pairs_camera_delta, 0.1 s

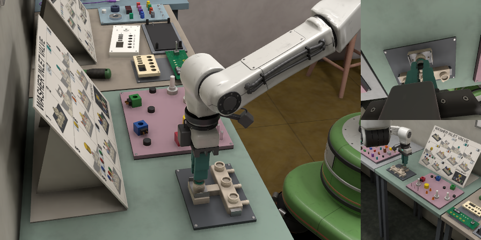R 40 107 1079, -2 84 55, -20 -54 82, 12. Base. Camera 744, 2 -84 -55

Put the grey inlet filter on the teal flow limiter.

position x=+0 y=+6 z=+4 rotation rx=-0.1 ry=+0.0 rz=+0.0 grip=-12 | base forward=+0 left=+0 turn_left=+0.0
